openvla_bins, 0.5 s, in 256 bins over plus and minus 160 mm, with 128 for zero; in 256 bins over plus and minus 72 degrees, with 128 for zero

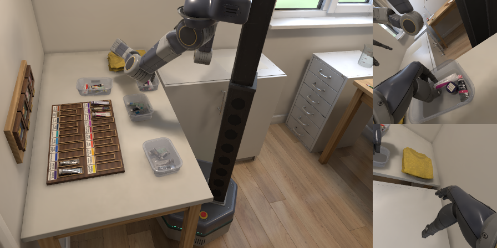R -8 -509 1670, -9 78 62, -97 -21 13, 96, tips 15 -12 123, 21 106 124, 4 106 125, -13 107 122, -28 104 102. L -198 -232 1511, 6 74 67, -94 27 -22, 6, tips 15 -31 124, 16 -60 126, 6 -43 66, -10 -40 59, -21 -40 53. Base. Camera 804, 9 -77 -63

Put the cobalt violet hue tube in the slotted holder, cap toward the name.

128 128 128 128 128 128 255 128 128 128 128 128 128 128 128 128 128 128 128 128 128 128 128 107 115 128 128 128 0 128 128 128 128 128 128 128 127 127 127 127 128 128 128 128 128 128 128
